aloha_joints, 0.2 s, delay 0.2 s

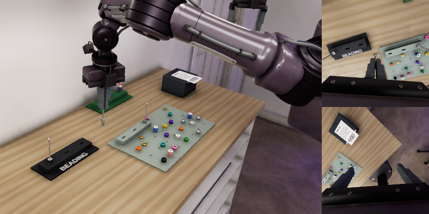R joints 138 23 -136 78 -80 47 155, 556 -229 1209, 0 0 -100, -43 -90 0, 110. L joints 117 48 -130 79 -74 21 115, 550 373 1031, 0 0 -100, -6 -100 0, 3. Torso joints 789. Base. Camera -205 831 1509, 65 -59 -47, -62 -77 11
[2.042, 0.831, -2.266, 1.374, -1.297, 0.370, 2.001, 0.03, 2.417, 0.409, -2.376, 1.356, -1.390, 0.817, 2.713, 1.00, 0.789, 0.000, 0.000, 0.000]

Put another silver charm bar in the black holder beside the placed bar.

[2.046, 0.871, -2.386, 1.157, -1.279, 0.451, 1.735, 0.00, 2.416, 0.409, -2.376, 1.357, -1.390, 0.816, 2.714, 1.00, 0.790, 0.000, 0.000, 0.000]
